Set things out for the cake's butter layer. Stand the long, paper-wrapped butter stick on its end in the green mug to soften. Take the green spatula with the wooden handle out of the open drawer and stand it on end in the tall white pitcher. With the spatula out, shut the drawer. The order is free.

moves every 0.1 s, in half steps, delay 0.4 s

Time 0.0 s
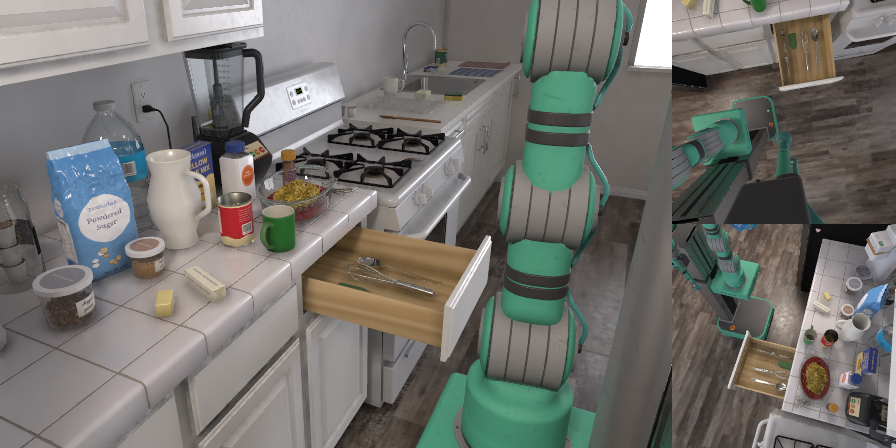C524 R598545498500600500545500589040e572513417

hold
R496502503502502501500
R492508507503504504500
R482520516506508510500
R472534527508514515500
R463544536513518519500
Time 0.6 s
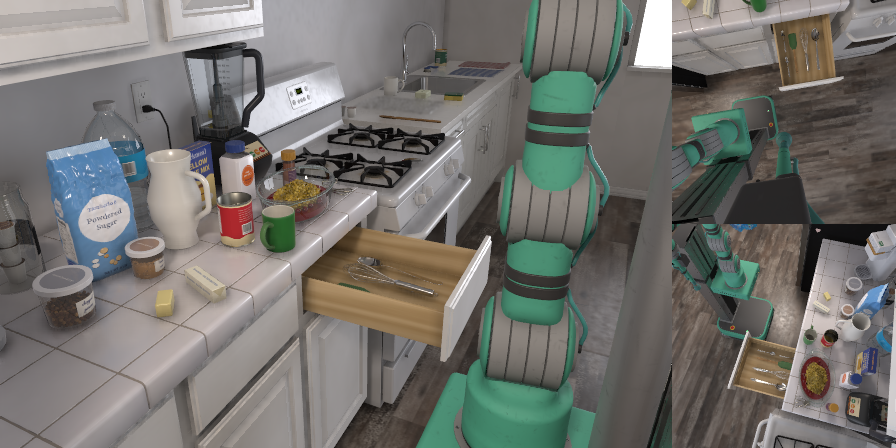C524 R597545498500600501546500589040e572513416

R457552544516522523500
R454556545515524525500
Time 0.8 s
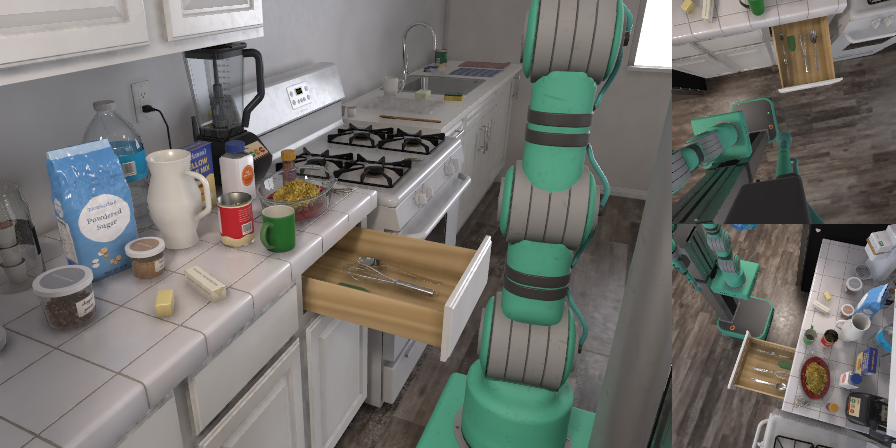C524 R596547500497600503548499588040e572513415

R454556547514522527500
R454556547513522528500
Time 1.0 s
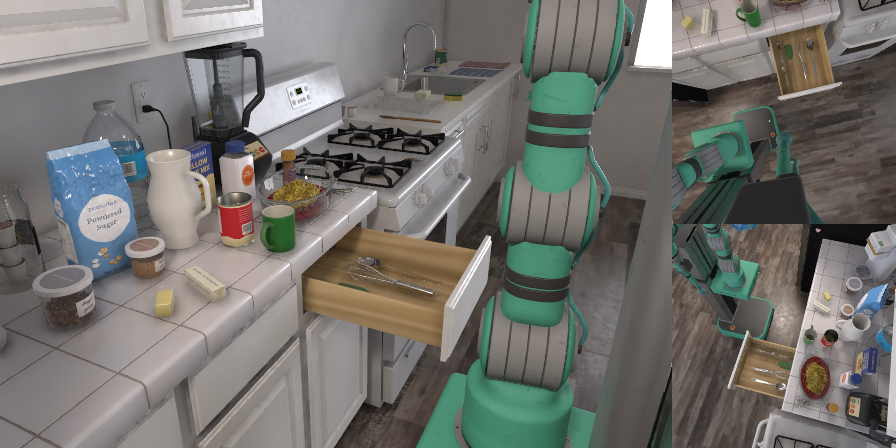C524 R592553503490599507554500584040e571513414

R454556545512522530500
R453556544512522530500
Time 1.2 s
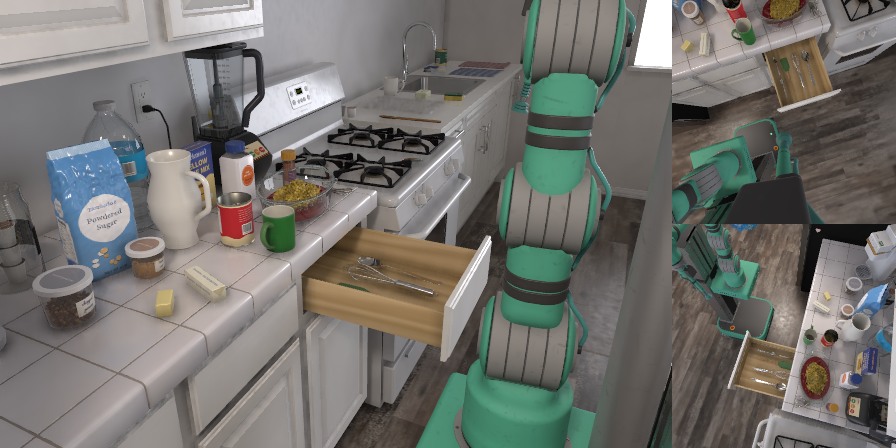C524 R587559508482597513562501579040e571513412

R454556547512522530500
R454556547510522531500
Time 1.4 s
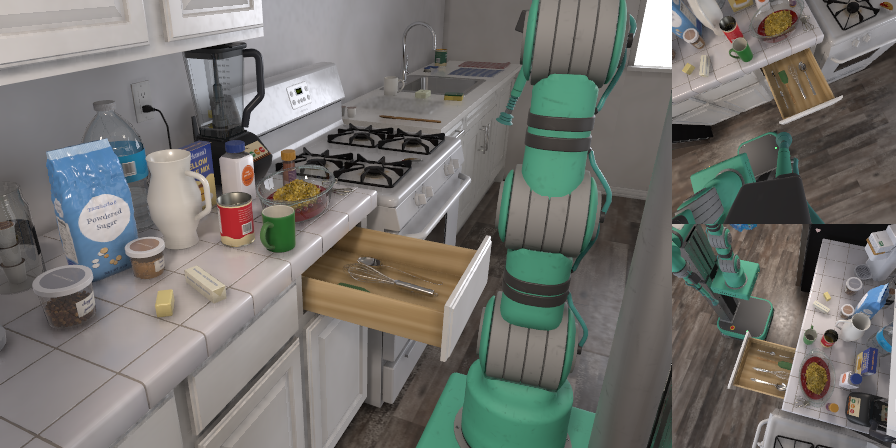C524 R582565514473594519568504574040e570513410

R454558545510520531500
R454556545509518533500
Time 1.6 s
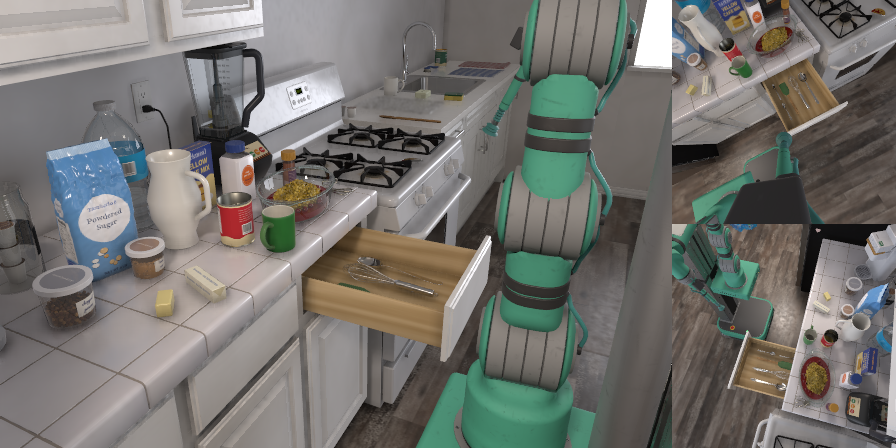C524 R577572518464590526573510568040e570513410

R453556544507518532500
R454560547504518533500
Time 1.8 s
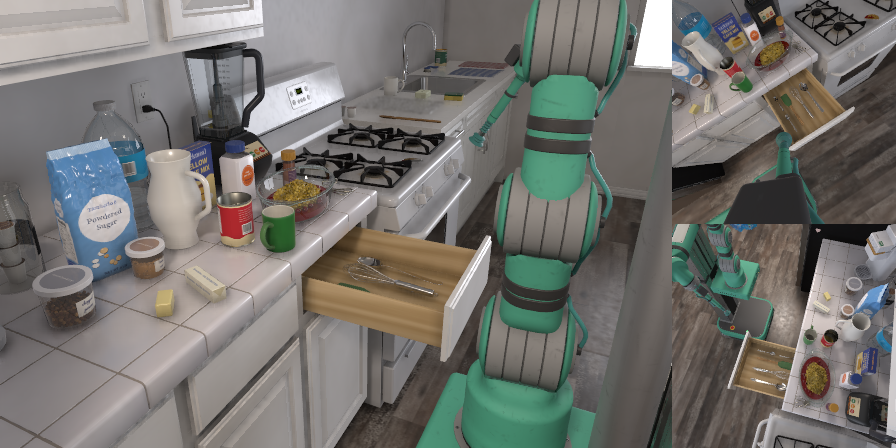C524 R572578524456584532577516562040e570514410

R451560548504518533500
R450566549501518531500
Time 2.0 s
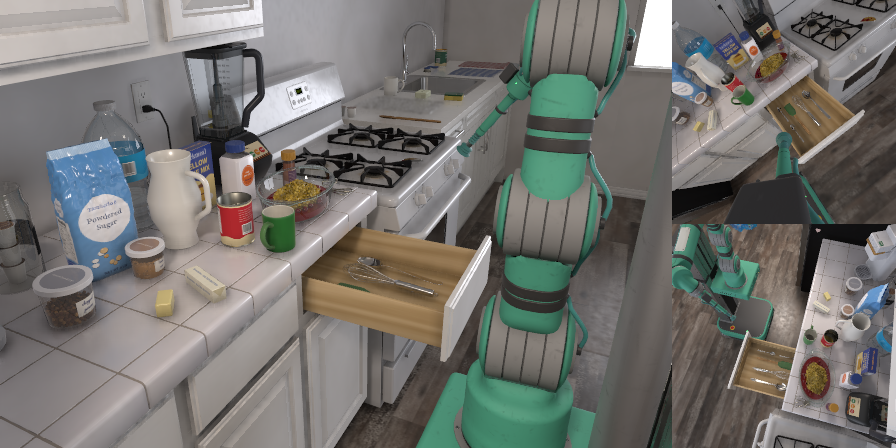C524 R567584529449577537578524558040e571514411

R447572552495518529500
R444576553489518524500
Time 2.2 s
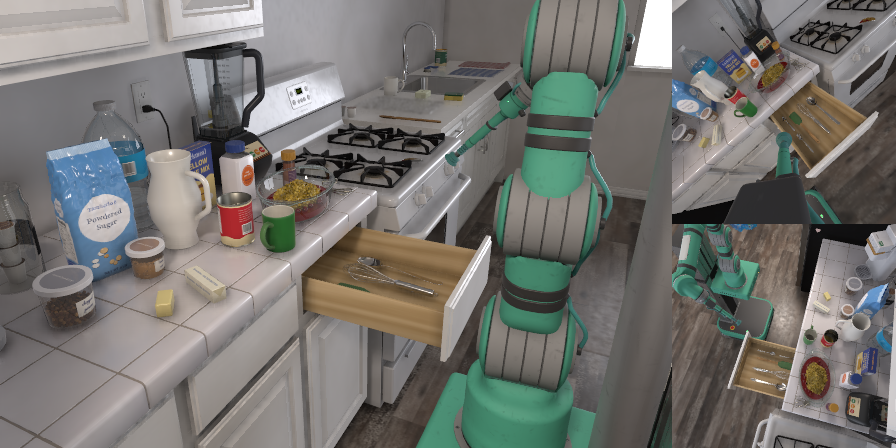C524 R562591534442570542578533553040e572515415

R445578551483516518500
R448580549478516509500
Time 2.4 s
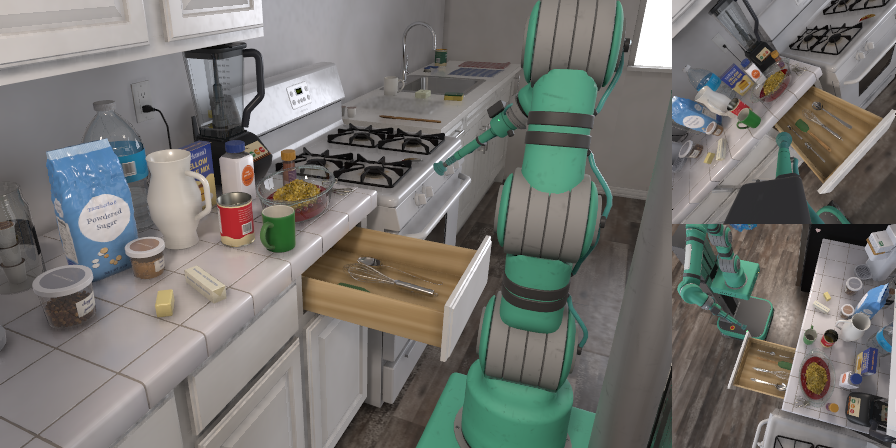C524 R556598539437563546577542547040e574516420

R451582548474516503500
R454578542470516497500
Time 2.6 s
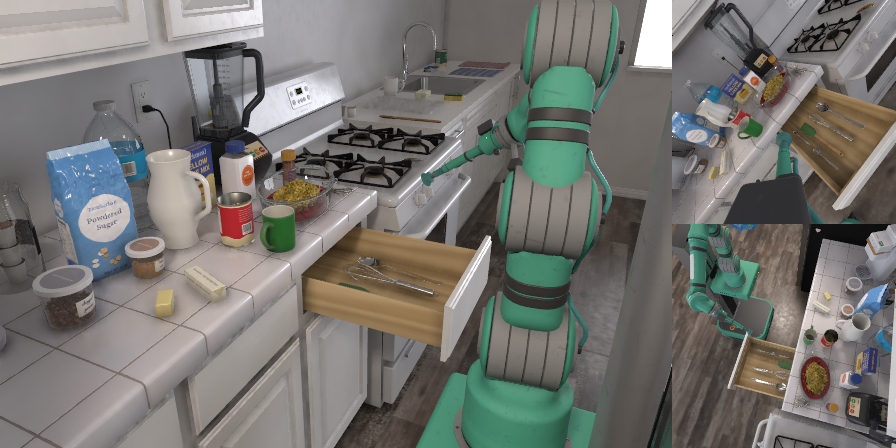C524 R550607545435559547576552540040e575517427

R457574539469516490500
R458570538468516487500
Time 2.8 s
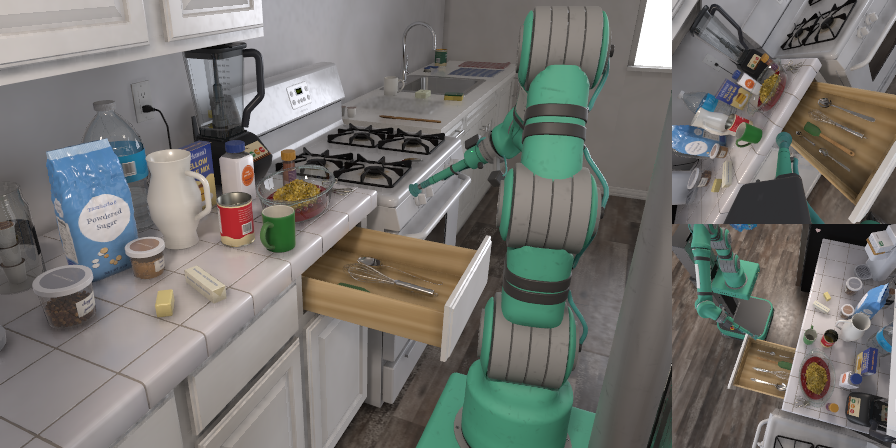C524 R545616551435561545576558531040e576520435

R459572536469516485500
R461574537472518485500
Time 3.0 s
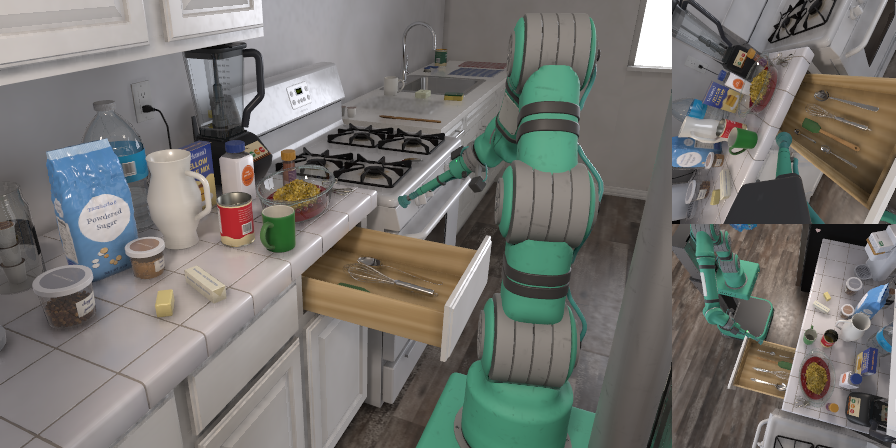C524 R540625555438566542577560519040e575522443

R461572537472520485500
R460572538475520484500
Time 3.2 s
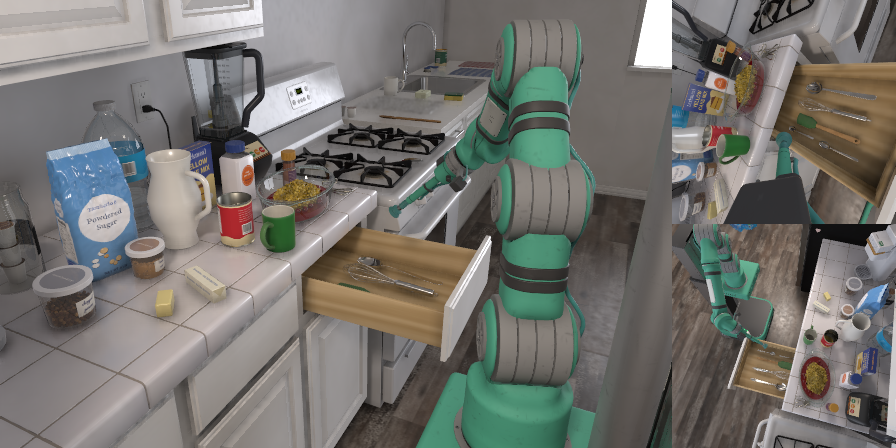C524 R535633560443574536581558507040e572525451

R460572538475520484500
R461572537475522482500
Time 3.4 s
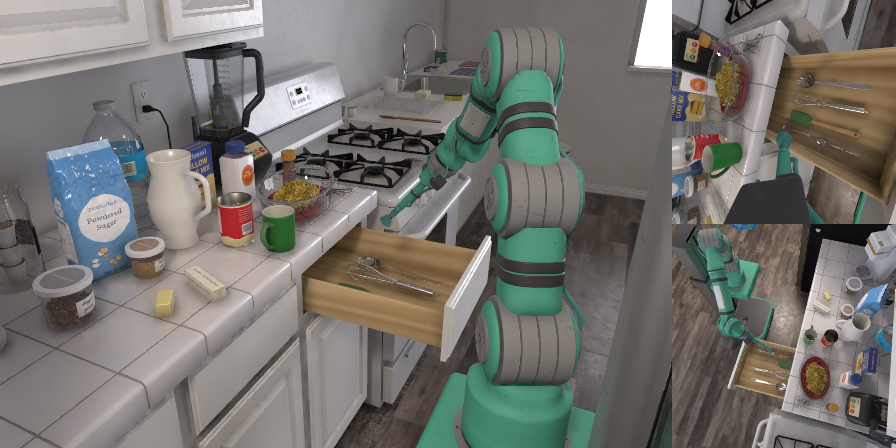C524 R531642564450581531584554496040e569529458

R461572535478522481500
R463566531482520483500
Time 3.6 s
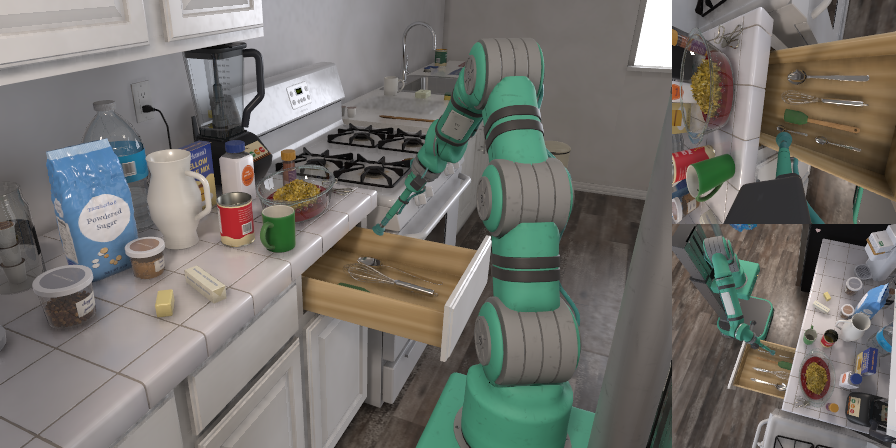C524 R526650568457587525587547484040e565534466

R468556529485520484500
R476542522489516486500
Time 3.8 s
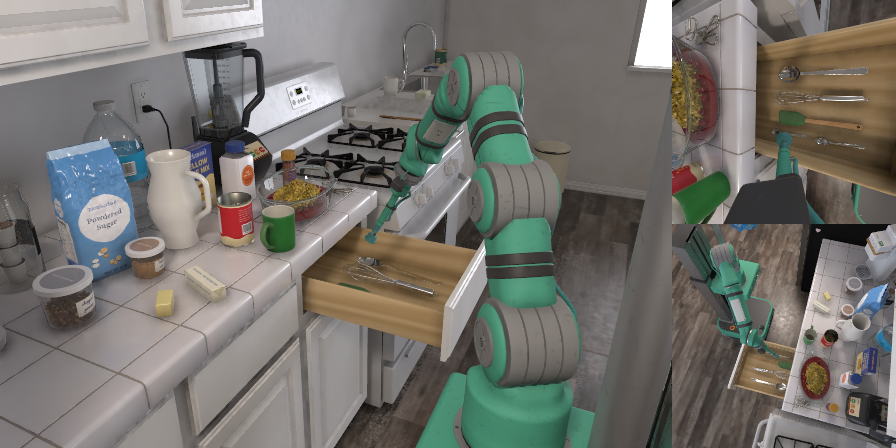C524 R522658572465592519588539473040e560541474

R484528515494510490500
R492514507498506495500
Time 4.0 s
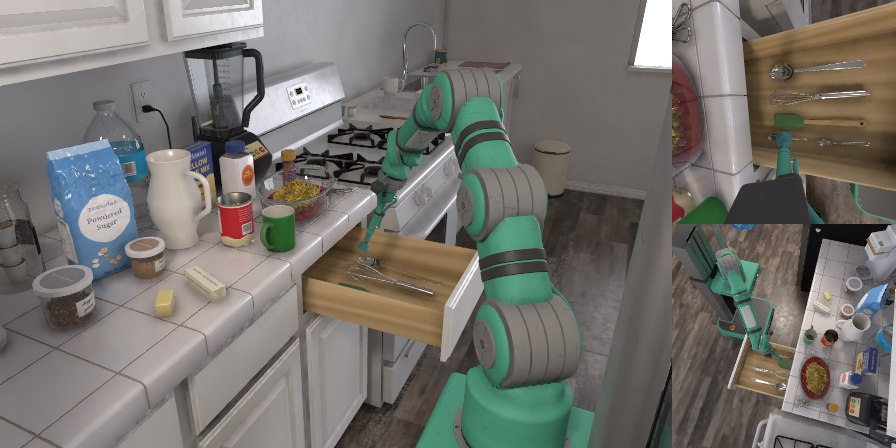C524 R518666576473595514588530464040e555548481

R497504501
hold
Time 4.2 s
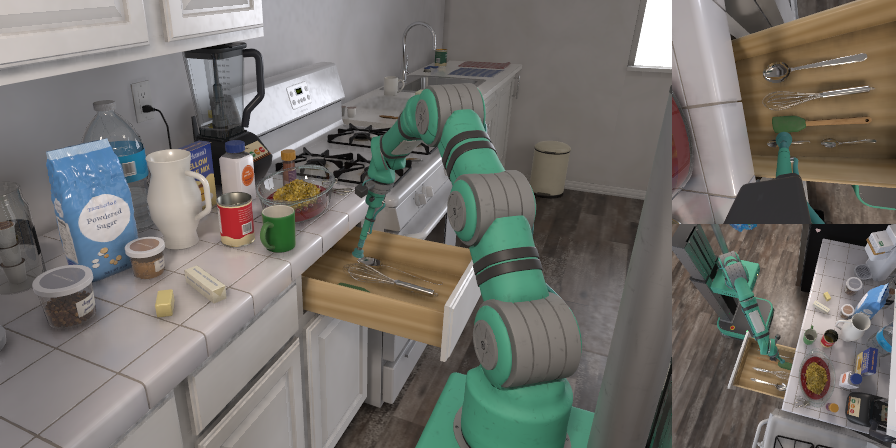C524 R515671579479597510587523457040e551555486

hold
hold
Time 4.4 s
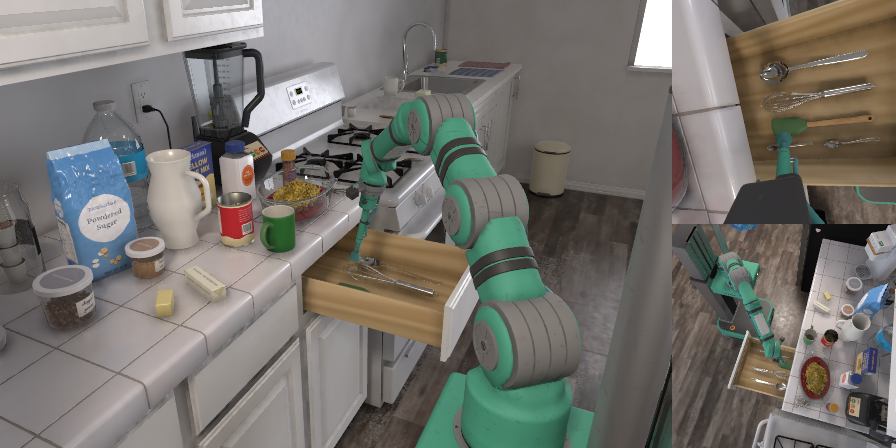C524 R514673580482598509587520455040e549558488

hold
hold
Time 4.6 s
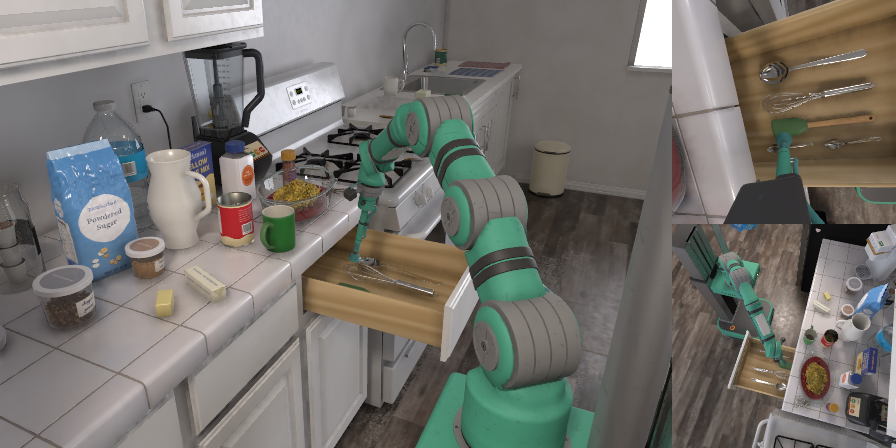C524 R514673580482598510587520455040e549558488

R501496498
R501494498
hold
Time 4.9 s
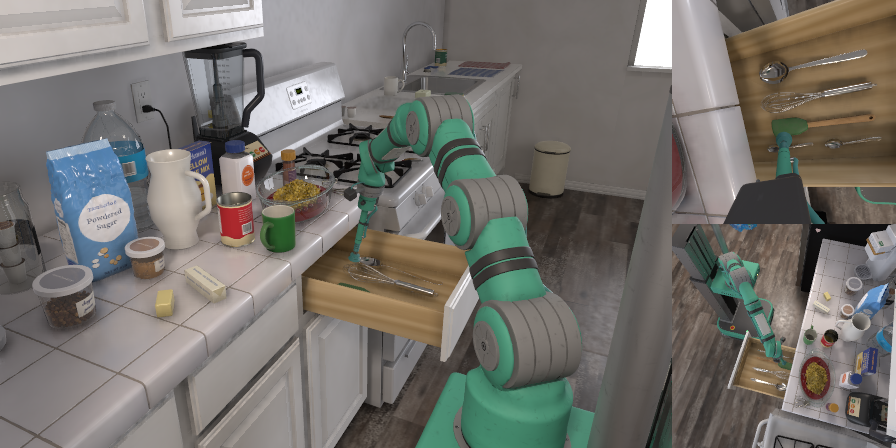C524 R514673580482598510587521455040e549557488

hold
hold
R498506499498500499500
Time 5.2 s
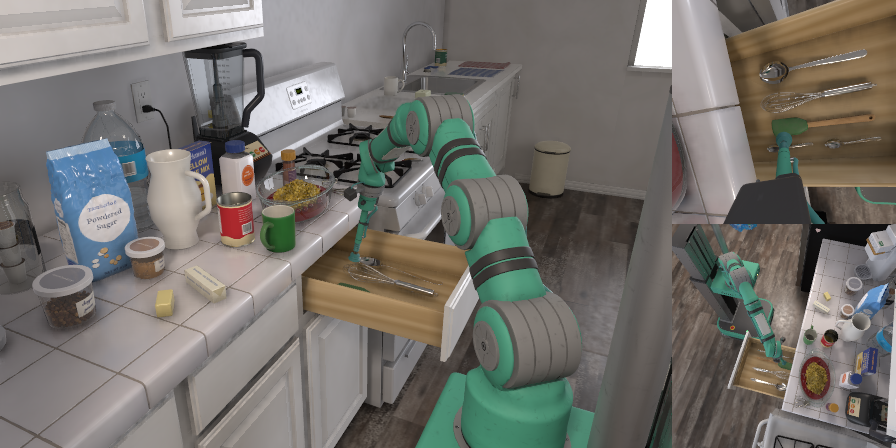C524 R514673580482598510587521455040e549557487

R494516499497498496500
R488532501495498491500
R485544504493500486500
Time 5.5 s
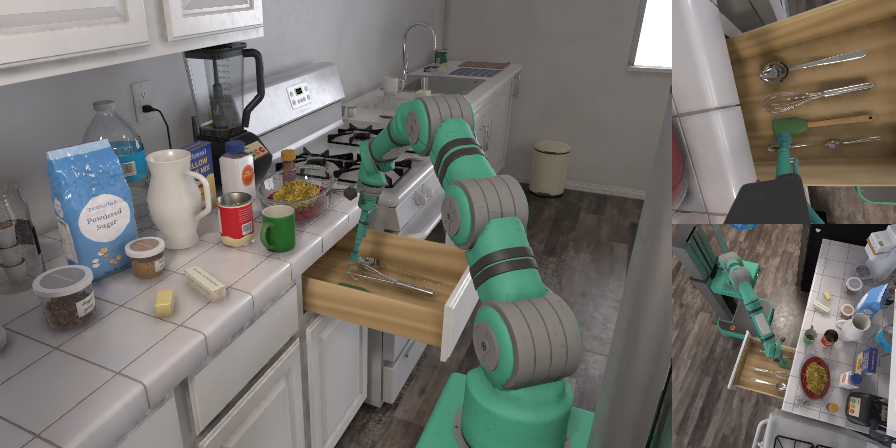C524 R514673580482598510587521455040e549557487

R482558505492500485500
R481564507493500486460
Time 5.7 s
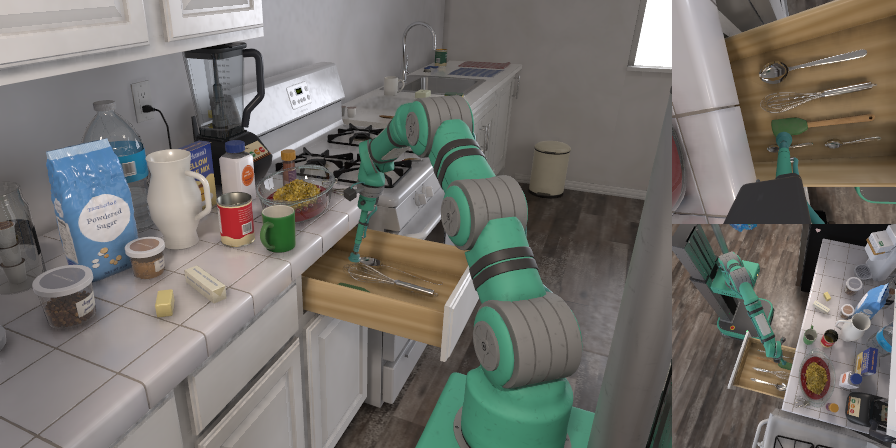C524 R513675580483598508587519455040e548559489

R485562504496500489500
R490552502499498493500
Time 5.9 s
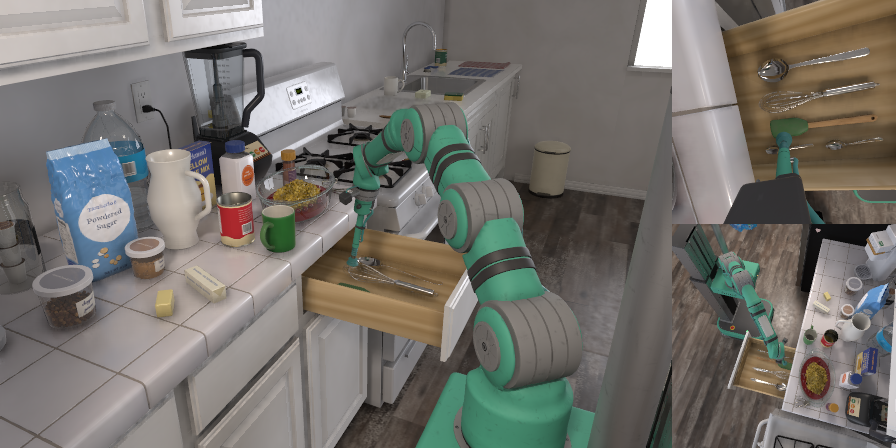C524 R512680580488599506588513455040e545565491

R496536500
R500524500
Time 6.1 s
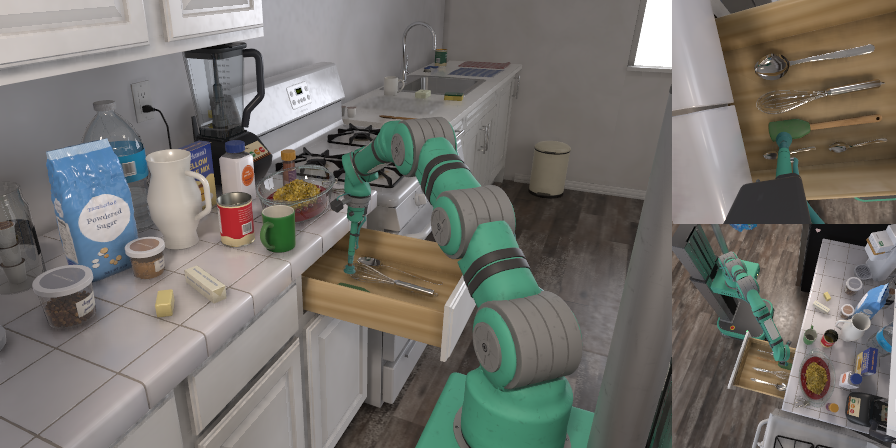C524 R510687581493600502589507454040e542573495

R500516500
R500512500500500500500
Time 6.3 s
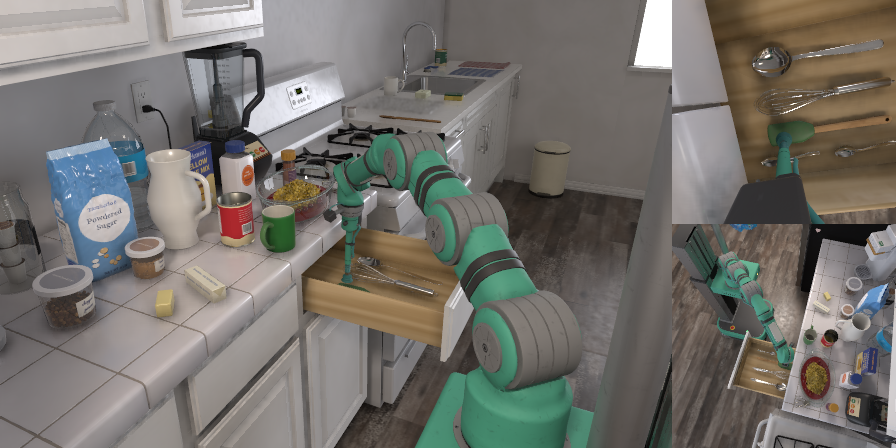C524 R508693582496600501589504455000e539579496

R501506498
hold
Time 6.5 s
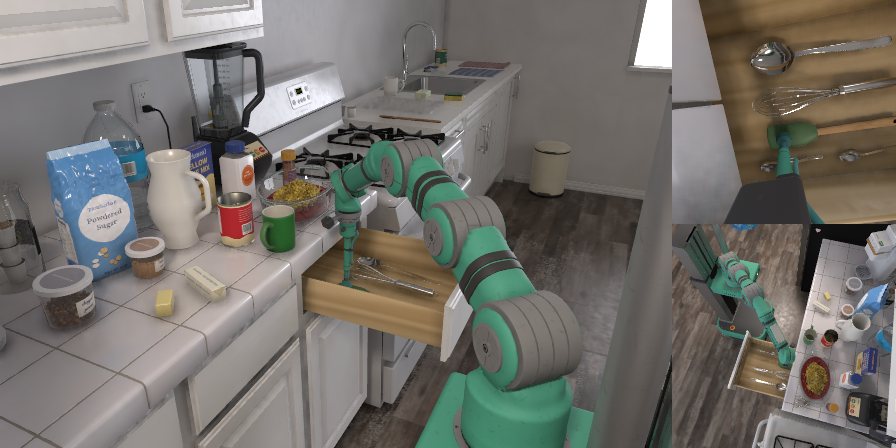C524 R508696582497600501589503455000e539581497

hold
hold
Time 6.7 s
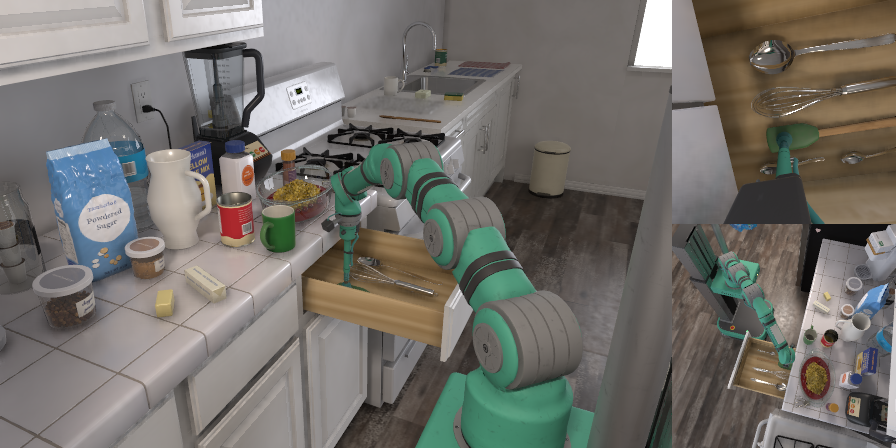C524 R508698581497600501589503455000e539582497

R505492498
R513478495501500503500
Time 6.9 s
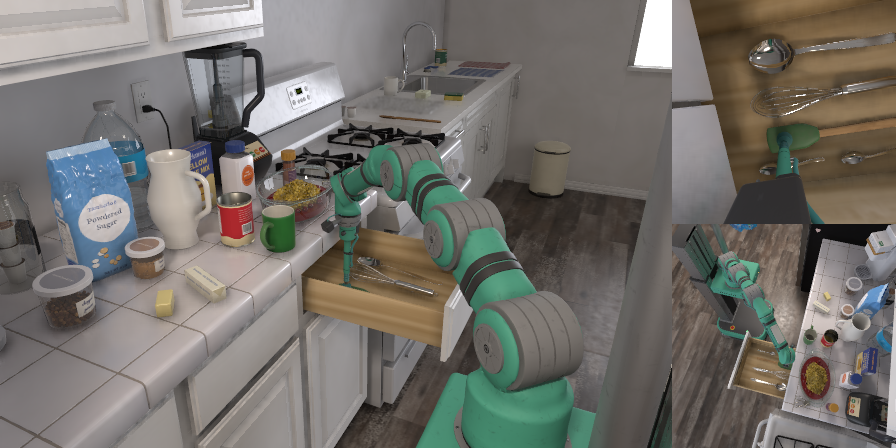C524 R508698581497600501589503455000e539582497

R522452491504500506500
R525432485505500509500
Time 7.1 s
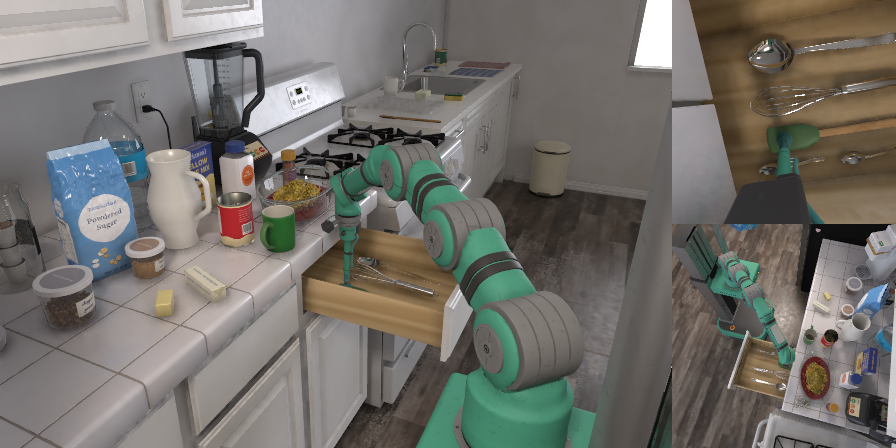C524 R508698581497600501589503455000e539582497

R518410486507500514500
R509398491508500519500
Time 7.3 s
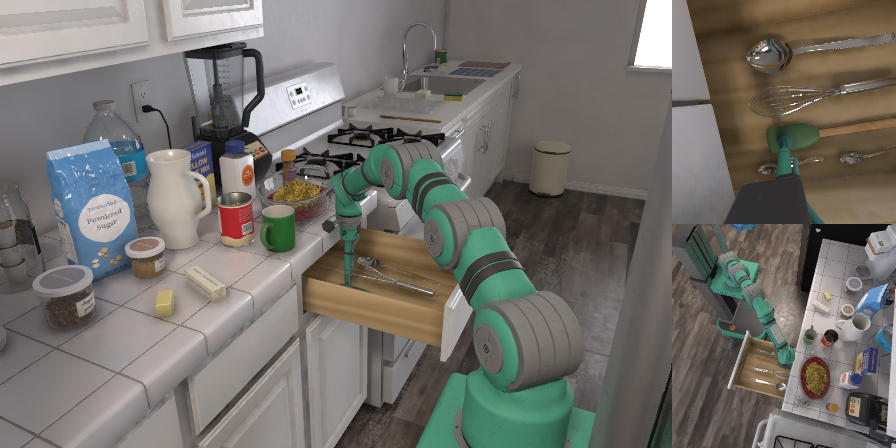C524 R510696581496600502589504455000e540579497

R498390495510498525500
R490392498511496527500
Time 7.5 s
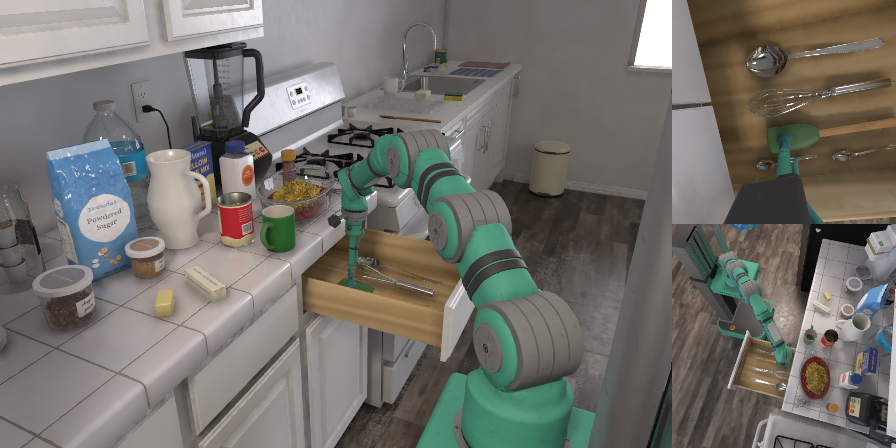C524 R512689579493600504589509455000e543570493

R487392498511496527500
R487392498511498527500
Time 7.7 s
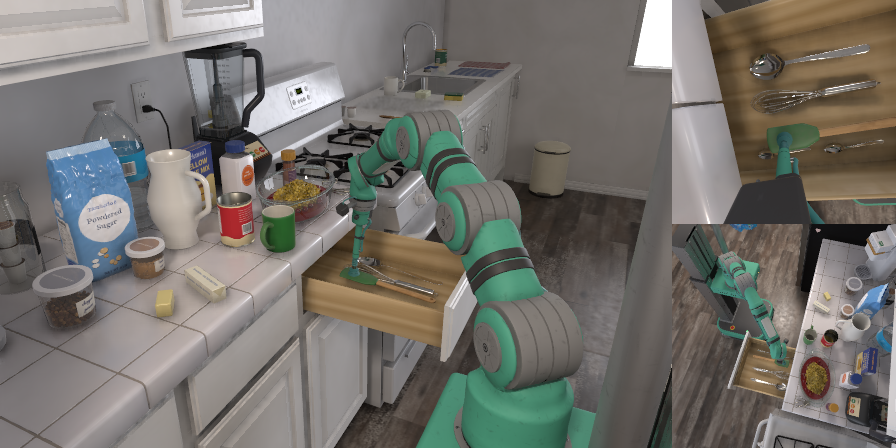C524 R514678578485599508588517456000e547560488

R486392498510498529500
R485392499512498530500
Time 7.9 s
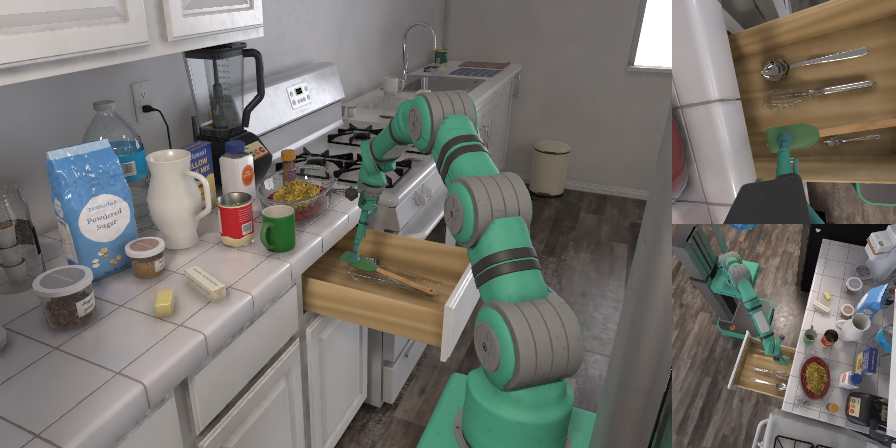C524 R513666577475596513586528458000e551551483

R482394500513496528500
R479394497512496526500
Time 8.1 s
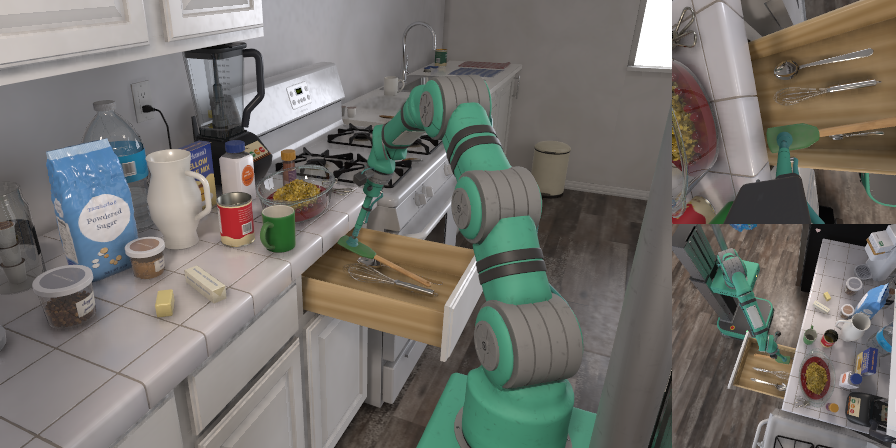C524 R512654577465592517583539460000e555544478

R473396496510498525500
R469396496509498524500
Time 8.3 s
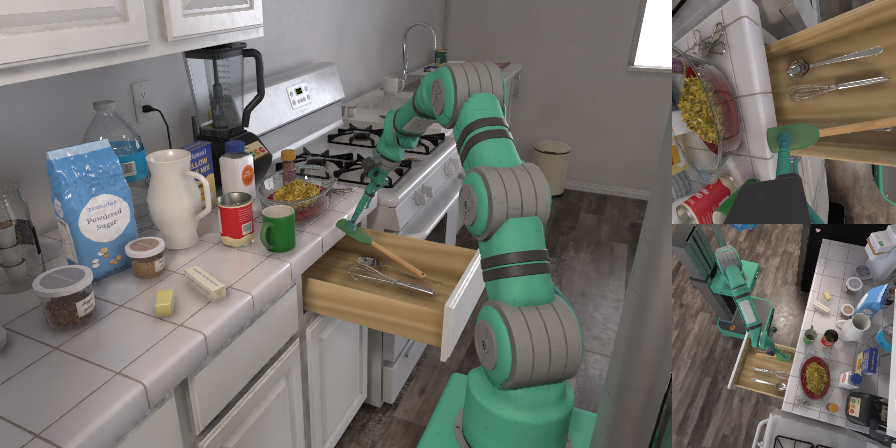C524 R510642577455587522578550463000e558539473

R463398494508496521500
R457400493508496519500
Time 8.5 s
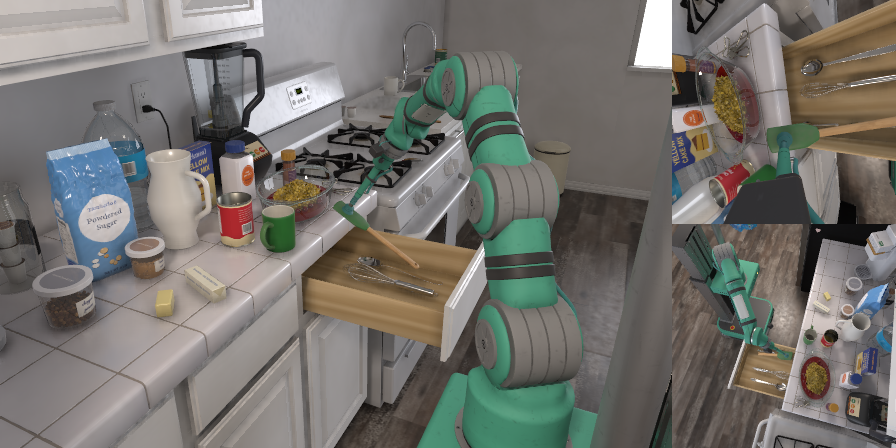C524 R508630576447581525574559467000e561535468

R450402489507496519500
R445406490506496516500
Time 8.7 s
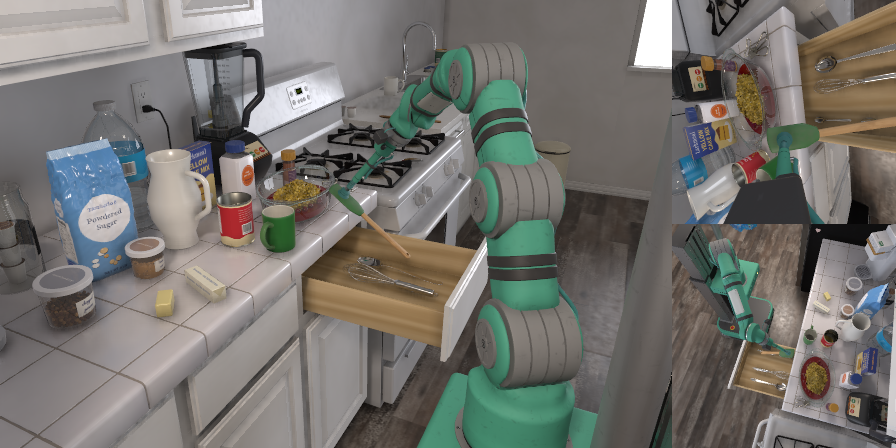C524 R505618576440575528568566469000e562532464

R441410490507496514500
R437412488505496513500
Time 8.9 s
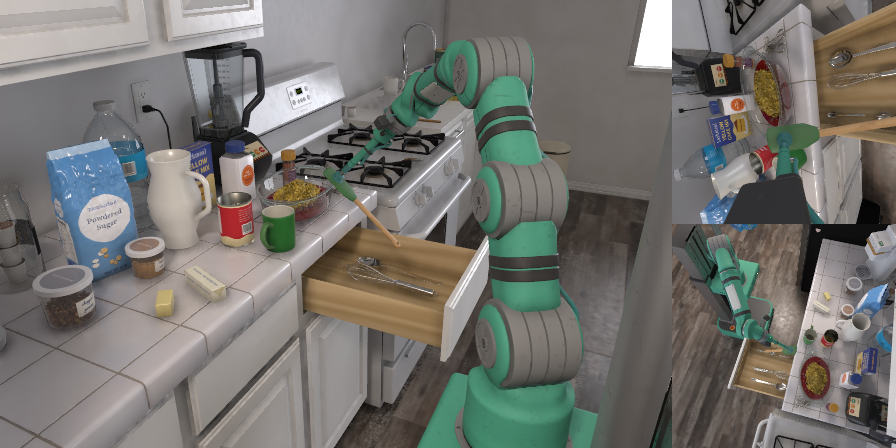C524 R501607575434569529564572472000e562530461

R432414485504496511500
R429418486503496508500
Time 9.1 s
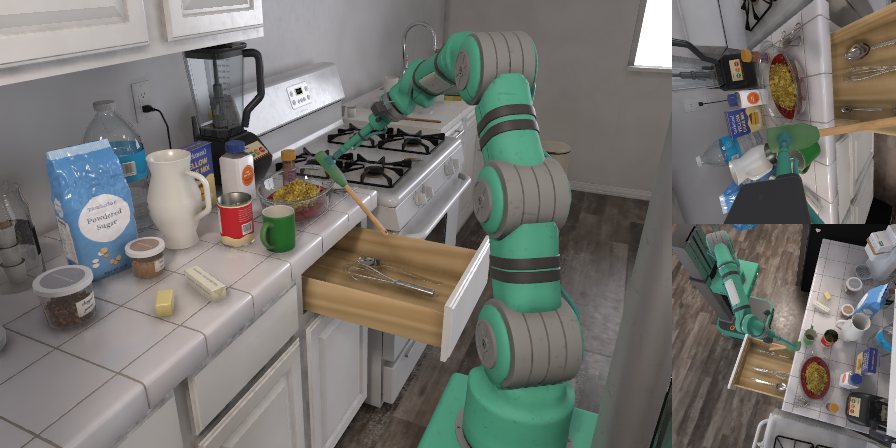C524 R495597573430565530560576475000e562528458

R425422485503496508500
R424424484502496505500
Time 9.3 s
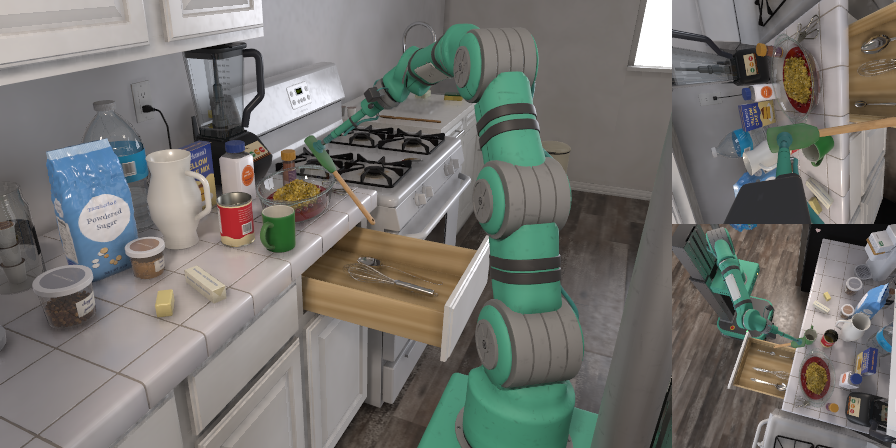C524 R488587572426561530556580477000e561527456

R422424483502496505500
R421424485502496505500
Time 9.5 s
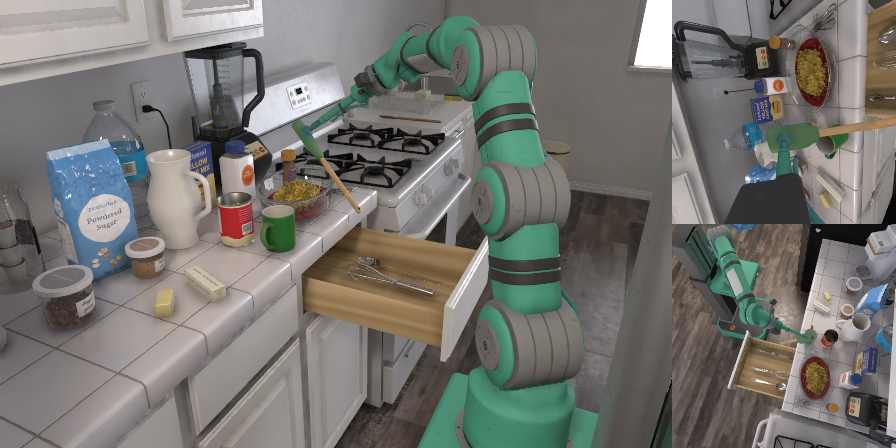C524 R481578570424558530554581479000e559526454

R421426485502496505500
R422424483502496505500
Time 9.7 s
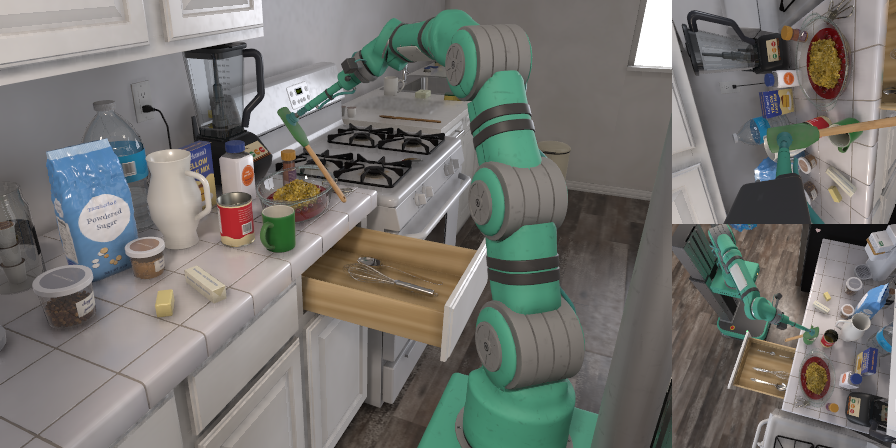C524 R472569568423557529553582480000e556526454

R419426484503496508500
R416430487503496512500
